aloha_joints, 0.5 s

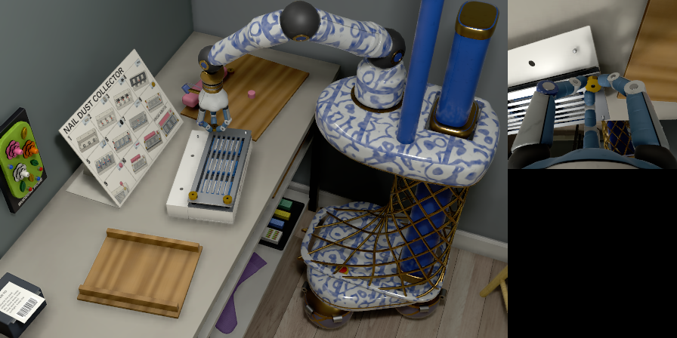R joints -57 53 -45 99 48 48 111, 503 206 96, 2 -1 -100, -52 -86 0, 18, tips 0 -17 145, 17 8 146, -15 4 145. Torso joints 581. Base. Camera -219 1584 1462, 28 -65 -71, -92 -38 -1
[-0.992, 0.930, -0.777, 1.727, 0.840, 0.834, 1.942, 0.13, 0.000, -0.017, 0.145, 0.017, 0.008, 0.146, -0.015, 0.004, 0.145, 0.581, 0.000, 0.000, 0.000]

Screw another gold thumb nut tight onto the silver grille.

[-1.016, 0.947, -0.815, 1.724, 0.867, 0.860, 2.113, 0.02, 0.001, 0.001, 0.135, -0.014, 0.003, 0.128, 0.001, -0.013, 0.131, 0.581, 0.000, 0.000, 0.000]
